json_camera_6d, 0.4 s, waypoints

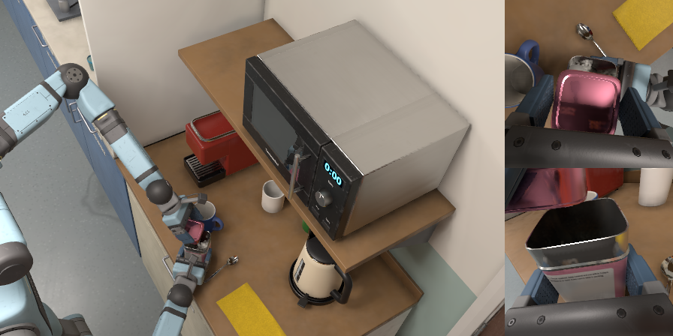R -178 267 1818, 22 -70 68, 97 21 -10, 73. L -187 186 1757, 49 68 54, -23 70 -67, 81. Camera 1658, 5 -62 -78
{"right": {"position": [-0.178, 0.267, 1.818], "rotation": [0.069, -0.683, -0.727, 0.972, 0.209, -0.104], "gripper": 0.073}, "left": {"position": [-0.187, 0.186, 1.757], "rotation": [0.840, -0.206, -0.502, -0.230, 0.703, -0.673], "gripper": 0.081}}

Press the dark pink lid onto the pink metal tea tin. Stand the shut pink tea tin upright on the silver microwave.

{"right": {"position": [-0.178, 0.267, 1.818], "rotation": [0.067, -0.683, -0.727, 0.972, 0.208, -0.106], "gripper": 0.063}, "left": {"position": [-0.179, 0.188, 1.756], "rotation": [0.838, -0.204, -0.506, -0.233, 0.705, -0.670], "gripper": 0.071}}
